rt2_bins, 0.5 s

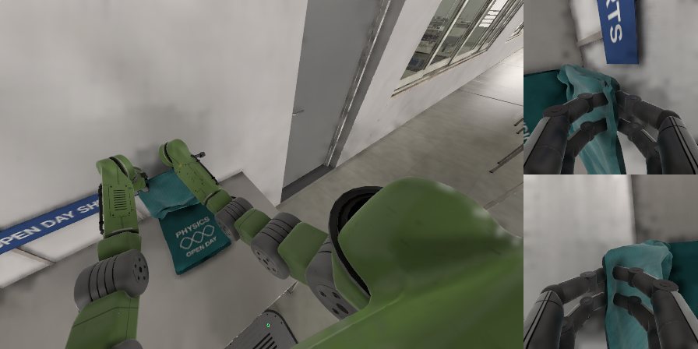R 799 -102 1122, 61 -14 -78, -78 7 -62, 2, tips 17 -10 145, 18 8 143, -18 9 143, -18 -10 145. L 801 101 1122, 59 0 -81, 80 -15 58, 2, tips 20 10 144, 18 -8 143, -18 -8 144, -18 11 145. Base. Head -34 46. Camera 104 -45 1690, 57 -39 -72, -57 -82 0

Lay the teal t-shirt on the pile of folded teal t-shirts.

0 95 128 112 129 126 127 255 128 128 128 128 128 128 128 128 128 128 128 128 95 128 112 128 128 128 255 128 128 128 128 128 128 128 128 128 128 128 128 128 128 128 128 128
